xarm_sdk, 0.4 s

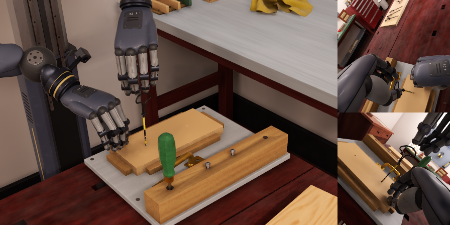R 432 -91 37, 36 14 -92, 86 32 39, 2, tips 15 39 123, 21 56 125, 4 55 125, -12 57 121, -28 58 110. L 454 -60 163, 0 1 -100, -76 65 0, 23, tips 14 -28 124, 21 -65 126, 4 -67 126, -13 -67 122, -27 -66 110. Base. Camera 1218 -511 617, -71 49 -51, 60 80 -6
right.set_servo_cartesian([432.4, -91.3, 36.9, 157.1, -0.2, 110.3])
right.set_gripper_position(14)
right.move_thumb(14.9, 39.0, 123.3)
right.move_index(21.4, 55.6, 125.0)
right.move_middle(4.0, 55.5, 125.1)
right.move_ring(-12.0, 56.5, 121.1)
right.move_little(-27.8, 57.6, 109.6)
left.set_servo_cartesian([454.2, -59.7, 162.7, 179.8, 0.6, -130.2])
left.set_gripper_position(202)
left.move_thumb(14.2, -28.2, 124.3)
left.move_index(21.3, -65.5, 126.4)
left.move_middle(4.2, -66.7, 125.7)
left.move_ring(-12.7, -67.0, 121.6)
left.move_little(-27.4, -66.5, 109.5)
base.move(0.0, 0.0, 0.0)

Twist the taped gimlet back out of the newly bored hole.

right.set_servo_cartesian([431.0, -93.3, 29.4, 157.8, 0.0, 110.2])
right.set_gripper_position(168)
right.move_thumb(12.9, 22.0, 127.3)
left.set_servo_cartesian([451.4, -51.2, 162.3, 179.8, -0.1, -174.4])
left.set_gripper_position(256)
left.move_thumb(14.5, -25.2, 123.9)
left.move_index(20.7, -68.3, 124.9)
left.move_middle(3.6, -69.5, 125.4)
left.move_ring(-12.8, -69.4, 121.5)
left.move_little(-27.3, -71.4, 108.7)
